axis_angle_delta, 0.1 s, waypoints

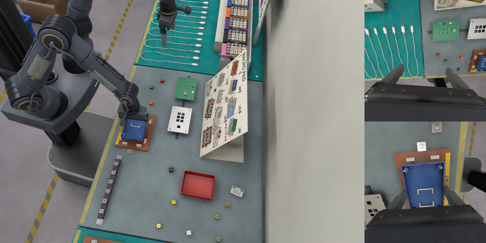R 445 -91 853, 0 0 -100, -99 -14 0, 94. L 472 303 1043, 0 0 -100, 0 -100 0, 110. Base. Camera 812 -654 1912, -14 51 -85, 96 29 2

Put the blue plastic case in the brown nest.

right position: -0.1 -0.4 -2.2; gripper: 8.4
left position: 0.0 0.0 0.0; rotation: 0.58 -0.81 0.02 0.1
